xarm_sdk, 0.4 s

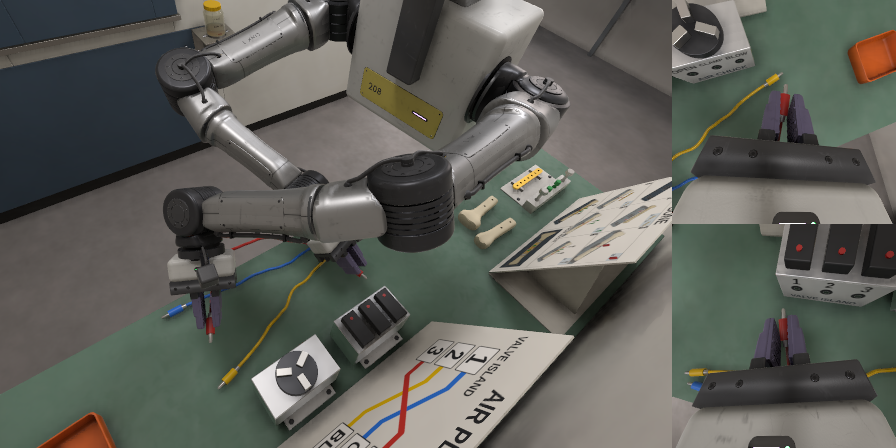R 370 150 75, -11 72 -69, 99 14 -1, 13. L 644 64 126, 43 57 -70, 80 -59 0, 13. Base. Camera 722 325 714, -50 -34 -80, -67 73 11
right.set_servo_cartesian([370.0, 150.1, 74.9, -179.5, -46.7, 97.9])
right.set_gripper_position(115)
left.set_servo_cartesian([643.7, 63.8, 126.0, 179.7, -45.5, 53.8])
left.set_gripper_position(115)
base.move(0.0, 0.0, 0.0)

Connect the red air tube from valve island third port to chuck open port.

right.set_servo_cartesian([424.8, 141.0, 63.6, -180.1, -51.0, 85.3])
right.set_gripper_position(0)
left.set_servo_cartesian([623.7, 80.0, 113.8, 179.8, -50.4, 71.4])
left.set_gripper_position(0)
